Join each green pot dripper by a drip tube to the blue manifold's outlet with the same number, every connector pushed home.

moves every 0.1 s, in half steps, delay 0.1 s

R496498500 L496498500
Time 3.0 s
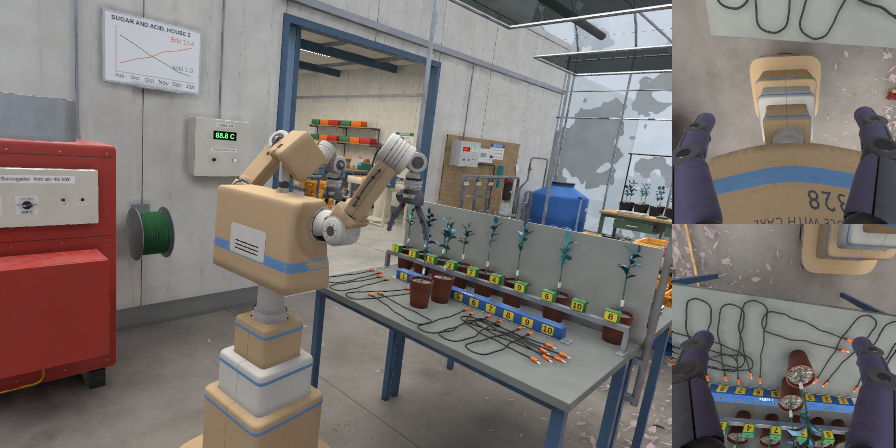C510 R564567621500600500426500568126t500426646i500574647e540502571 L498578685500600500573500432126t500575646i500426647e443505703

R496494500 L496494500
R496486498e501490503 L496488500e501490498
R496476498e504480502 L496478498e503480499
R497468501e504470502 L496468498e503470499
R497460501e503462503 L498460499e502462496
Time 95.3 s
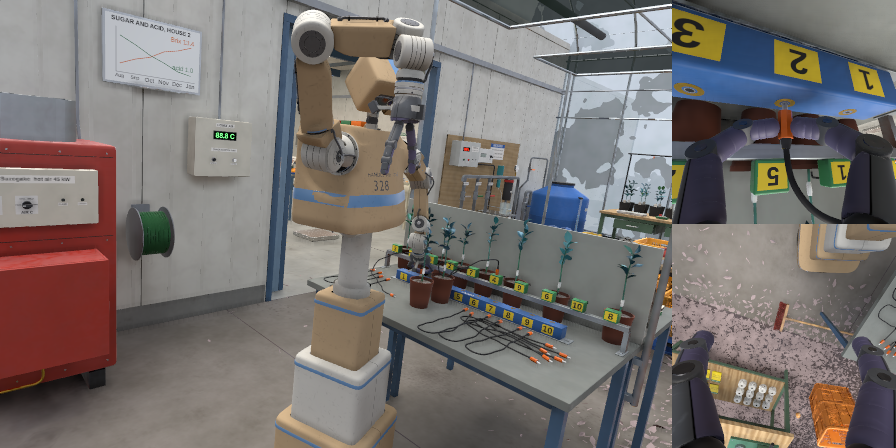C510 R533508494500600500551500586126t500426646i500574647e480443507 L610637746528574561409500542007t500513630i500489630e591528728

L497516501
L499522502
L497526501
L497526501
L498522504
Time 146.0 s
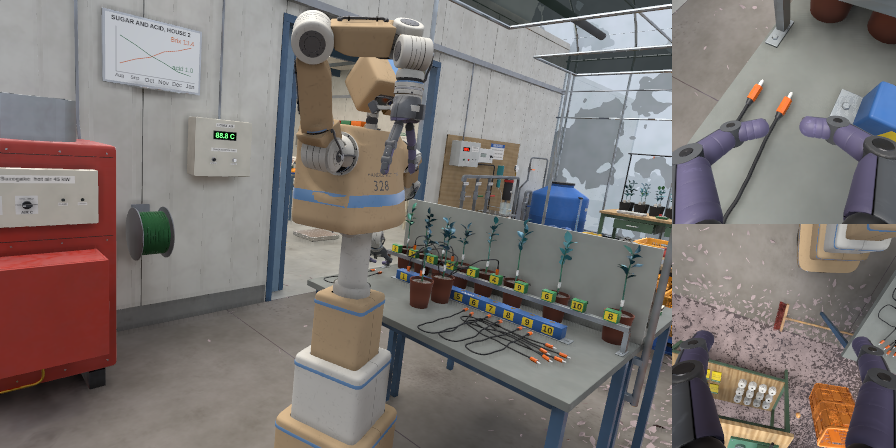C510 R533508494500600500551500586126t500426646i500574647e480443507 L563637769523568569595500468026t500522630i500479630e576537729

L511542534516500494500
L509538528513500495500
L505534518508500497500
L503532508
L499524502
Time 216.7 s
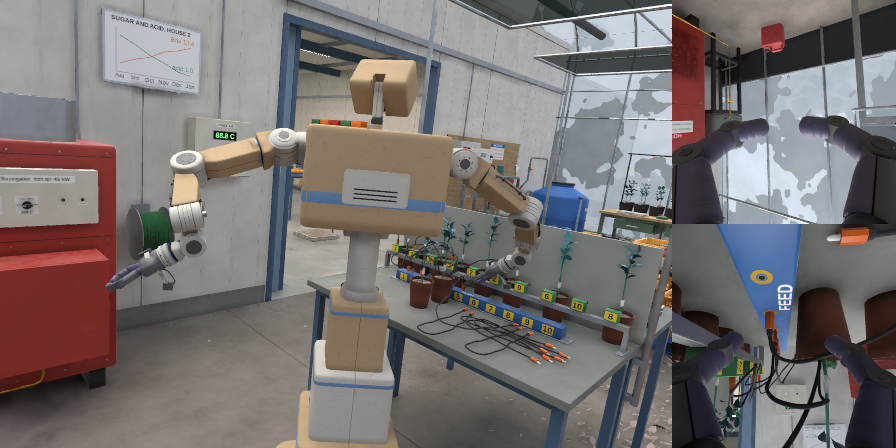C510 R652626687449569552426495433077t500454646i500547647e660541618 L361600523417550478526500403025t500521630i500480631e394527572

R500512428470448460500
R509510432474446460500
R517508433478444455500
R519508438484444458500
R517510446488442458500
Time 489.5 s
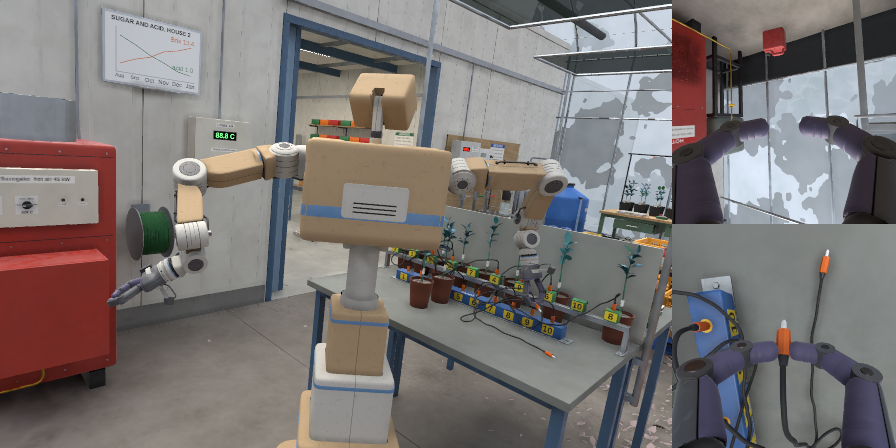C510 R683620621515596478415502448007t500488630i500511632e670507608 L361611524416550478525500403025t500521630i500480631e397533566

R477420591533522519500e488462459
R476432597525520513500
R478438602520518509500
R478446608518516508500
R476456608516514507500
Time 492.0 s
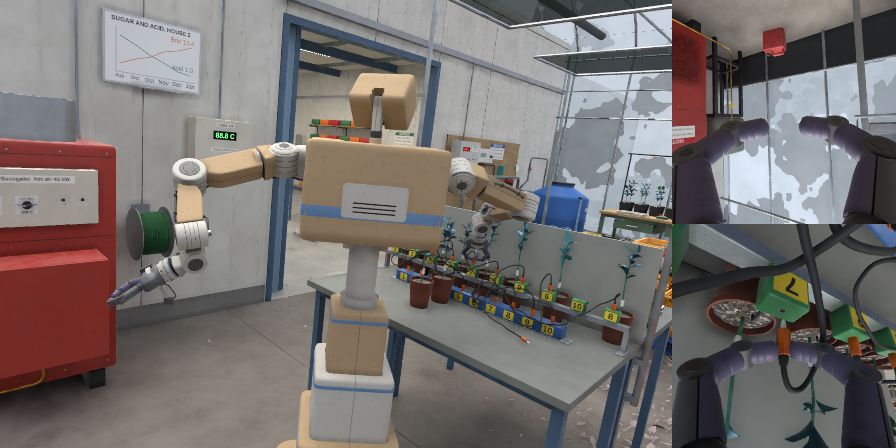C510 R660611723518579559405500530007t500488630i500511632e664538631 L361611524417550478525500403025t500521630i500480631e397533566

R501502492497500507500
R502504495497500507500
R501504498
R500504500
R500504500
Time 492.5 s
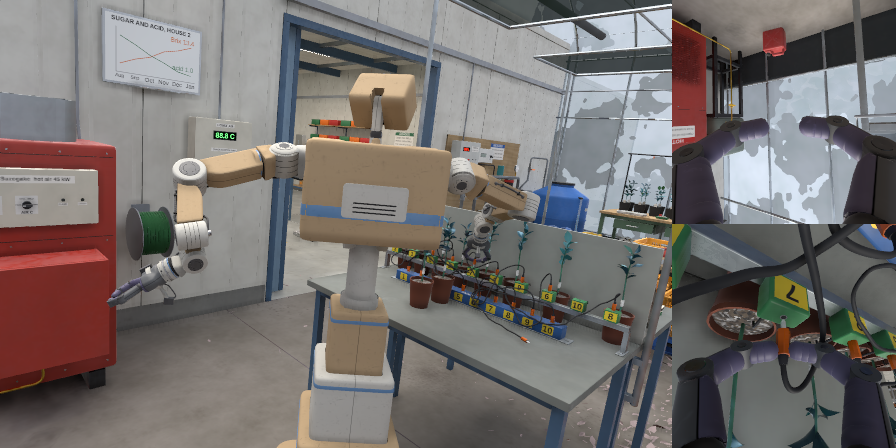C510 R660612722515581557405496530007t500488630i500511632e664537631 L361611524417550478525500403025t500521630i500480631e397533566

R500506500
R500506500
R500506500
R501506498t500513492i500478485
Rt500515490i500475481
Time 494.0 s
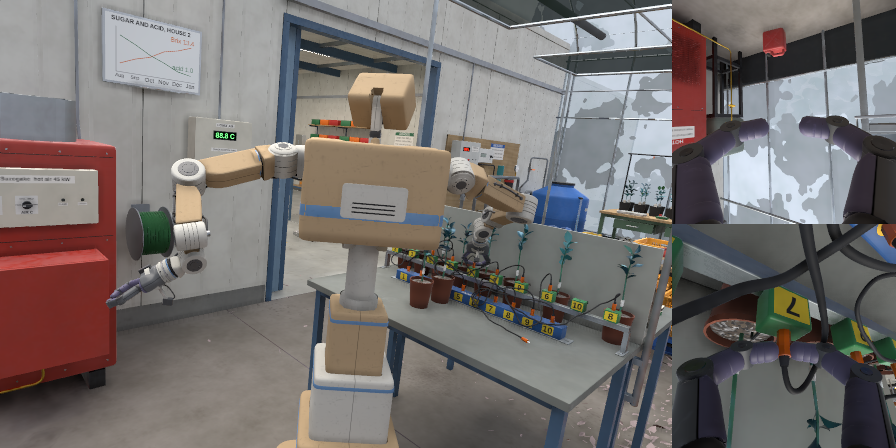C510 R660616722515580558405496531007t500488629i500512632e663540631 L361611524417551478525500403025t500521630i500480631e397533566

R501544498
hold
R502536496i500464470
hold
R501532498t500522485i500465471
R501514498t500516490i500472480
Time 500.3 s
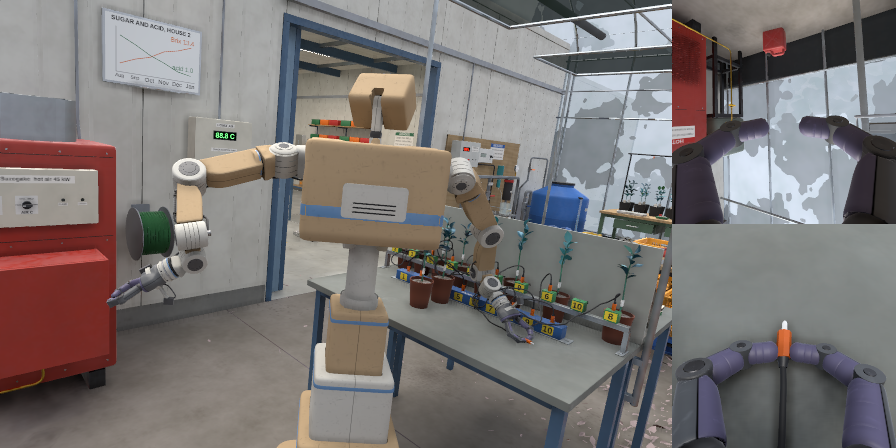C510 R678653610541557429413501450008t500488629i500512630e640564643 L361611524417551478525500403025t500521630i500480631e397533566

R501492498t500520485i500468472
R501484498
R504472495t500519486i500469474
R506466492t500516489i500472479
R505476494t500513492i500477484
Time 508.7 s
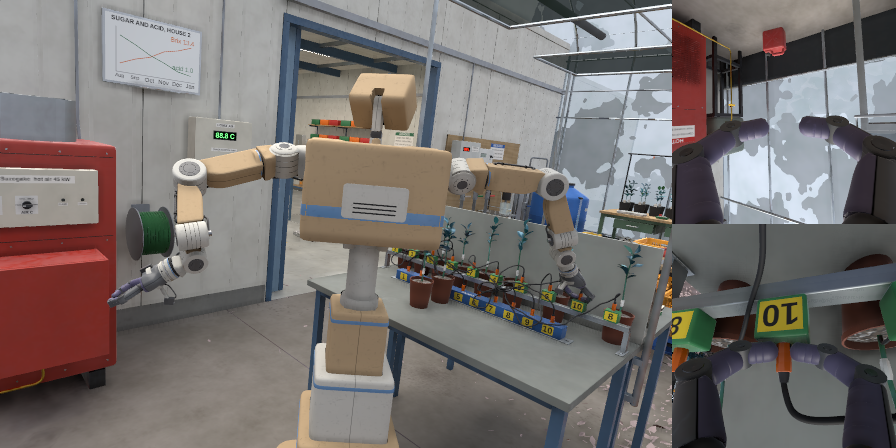C510 R734619639559575530455499590011t500486629i500513630e671515609 L361611524416550478525500403025t500521630i500480631e397533566

R501476503513500471500t500498500i500503500
R501476503514500469500
R501482503516500470500t500501500
R499490502515500472500
R499494502508500482500
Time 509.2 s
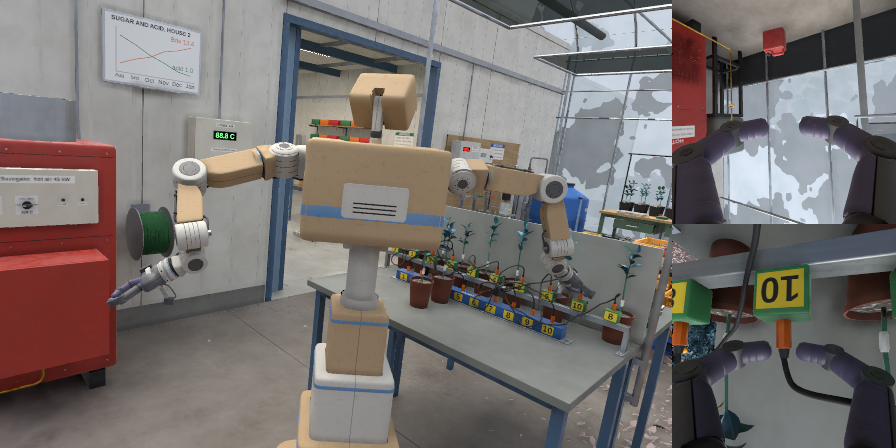C510 R735613640576553538455499589020t500481630i500518631e671520610 L361611524417551478525500403025t500521630i500480631e397533566

hold
R497498501
hold
hold
hold
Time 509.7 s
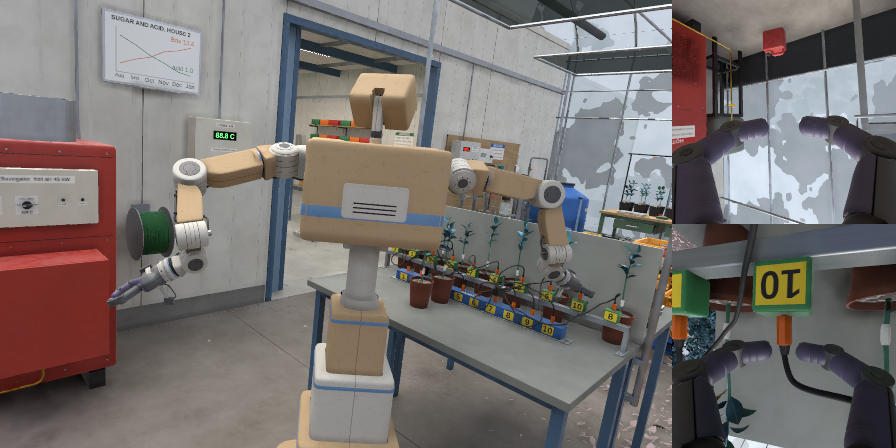C510 R735613640579546540455499589020t500482630i500518631e670523611 L361611524416550478525500403025t500521630i500480631e397533566

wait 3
Rt500505500i500495500
hold
Ri500495500
Rt500503500i500495500
Rt500503500i500495500
Rt500503500i500495500
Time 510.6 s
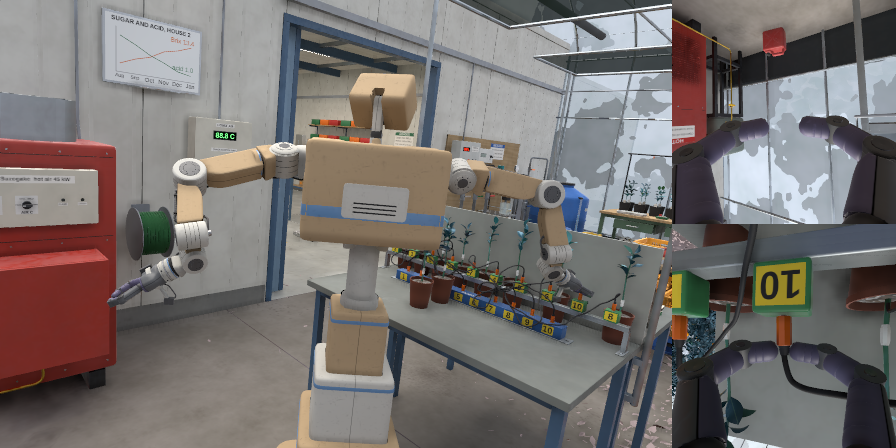C510 R735613640579546540455499589008t500487630i500512631e670523611 L361611524417550478525500403025t500521630i500480631e397533566

Rt500503500i500500499
Rt500507495i500486492
R499498502t500516488i500474480
Rt500521482i500467470
Rt500521483i500468471
hold
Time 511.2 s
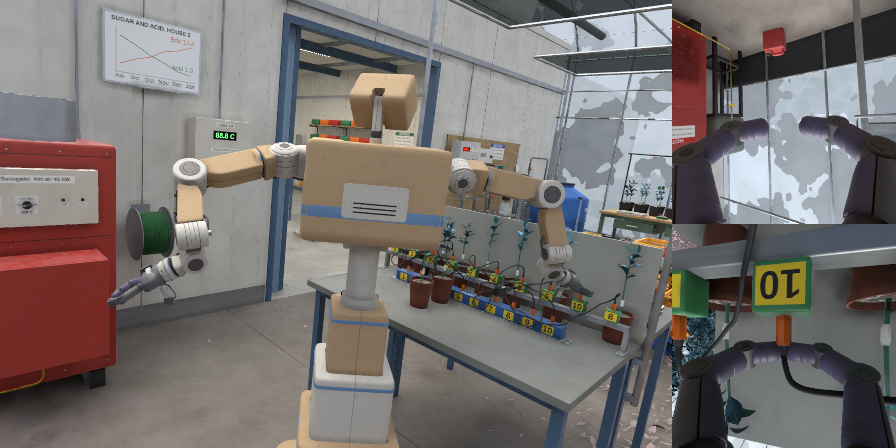C510 R735613640580545540455499589002t500490629i500508630e670523611 L361611524416550478525500403025t500521630i500480631e397533566

Ri500469473
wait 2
R496504500
R497512503
R497518503
R497524503
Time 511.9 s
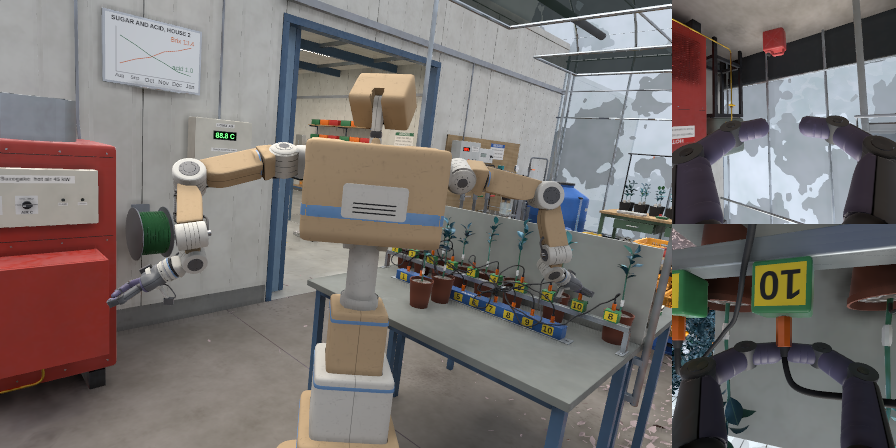C510 R736613640580545540455499589000t500491628i500508629e670524612 L361611524417551478525500403025t500521630i500480631e397533566

R495528502
R495528502
hold
hold
R495510502t500519487i500469475
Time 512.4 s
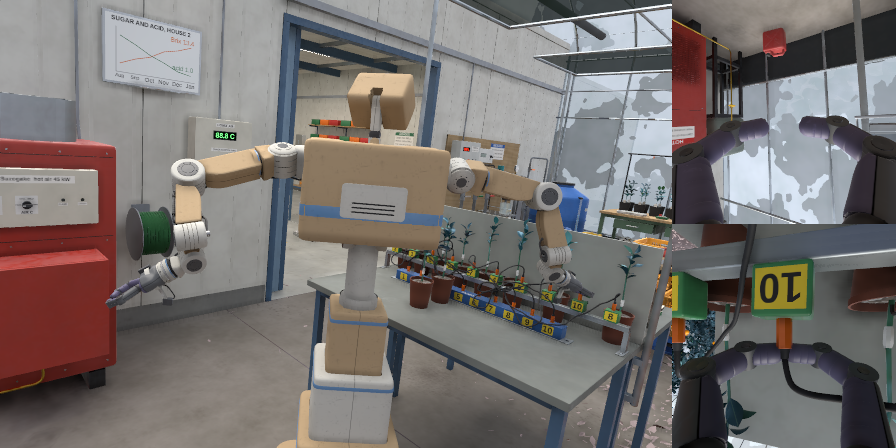C510 R736614640580544540456499590000t500491627i500508628e670526612 L361611524417551478525500403025t500521630i500480631e397533566

R495496502t500513492i500477484
R487488499t500500499i500496496
R477482492t500489503i500510501
R463474484t500489503i500513501
R448468474499498502500t500490501i500514501
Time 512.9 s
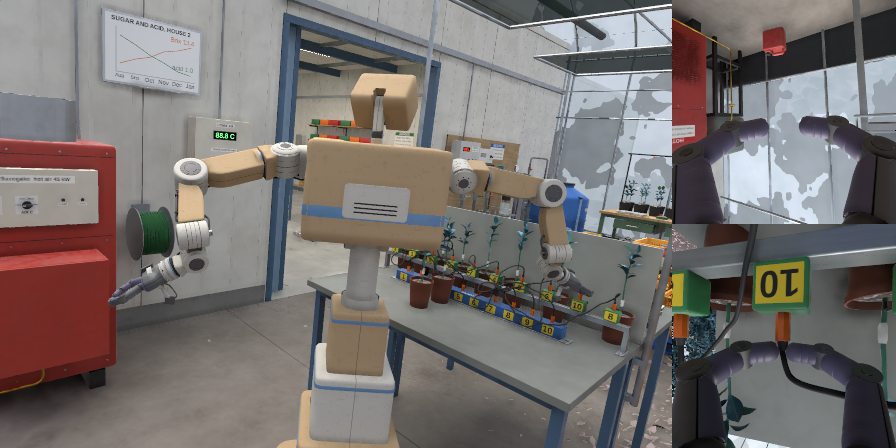C510 R733612639579546540455499589010t500485629i500511629e671522611 L362610524416550478525500403025t500521630i500480631e397533566

R436462456494498513500t500496500i500511501
R426458440487500525500i500503500
R416456434483500534500t500501500i500499500e487392457
R411460434480500539500i500497500e476386461
R410466436480498544500
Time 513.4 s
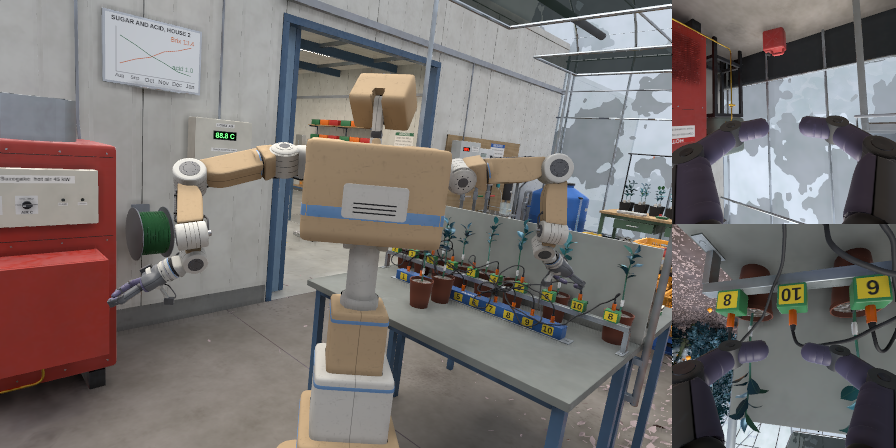C510 R713602624568564534456500590026t500479630i500522630e670503603 L361611524416550478525500403025t500521630i500480631e397533566

R409470435478498545500
R408474437477500547500
R408476437476500548500
R423480446479500543500
R440484458483500534500
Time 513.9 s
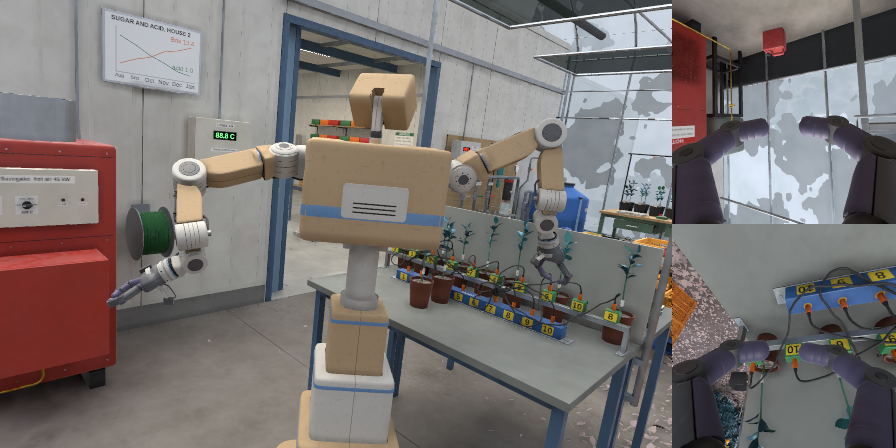C510 R688595606536591518455500589024t500479630i500520630e660478602 L361611524417550478525500403025t500521630i500480631e397533566

R469492477489500519500
hold
hold
hold
R499498502
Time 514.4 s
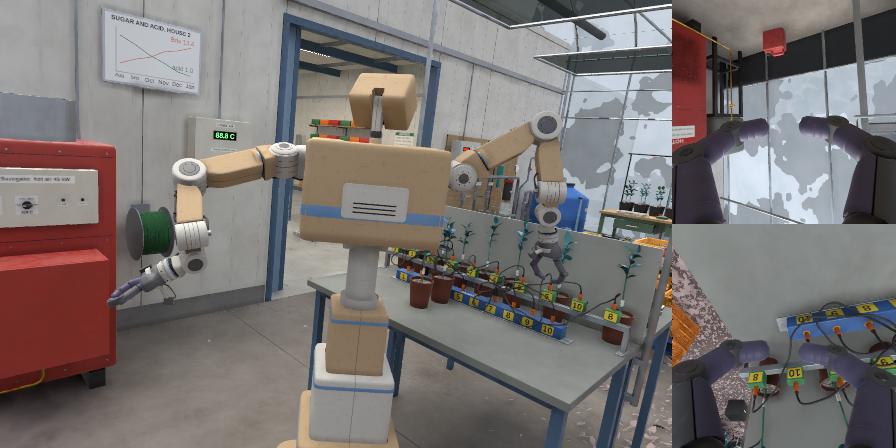C510 R682594602525596513455500589024t500479630i500520630e657473605 L361611524417551478525500403025t500521630i500480631e397533566

hold
hold
hold
hold
hold
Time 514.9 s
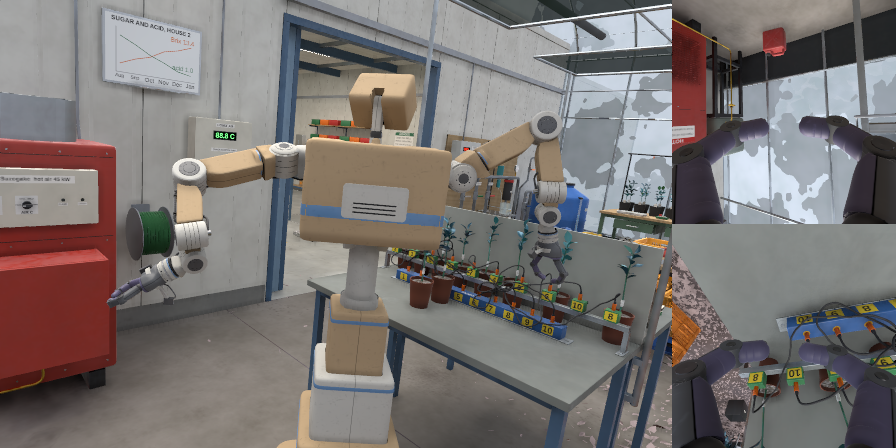C510 R682594602525596513455500589024t500479630i500520630e657473605 L361611524417551478525500403025t500521630i500480631e397533566

hold
hold
hold
hold
hold
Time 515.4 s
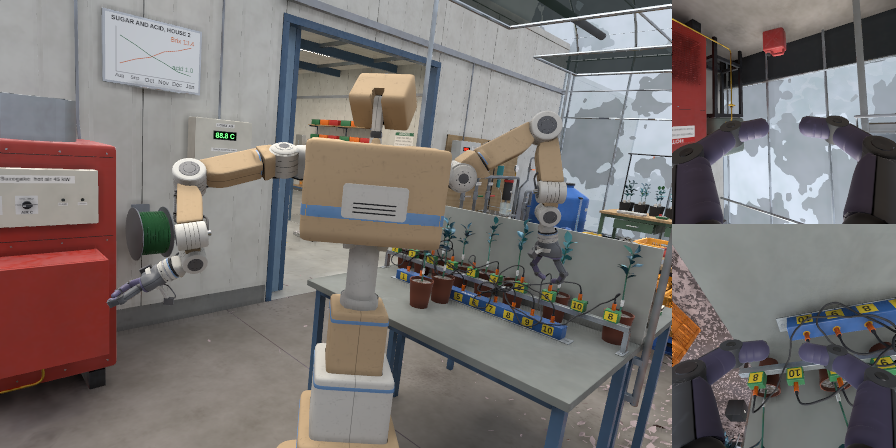C510 R682594602525596513455500589024t500479630i500520630e657473605 L361611524417551478525500403025t500521630i500480631e397533566

done
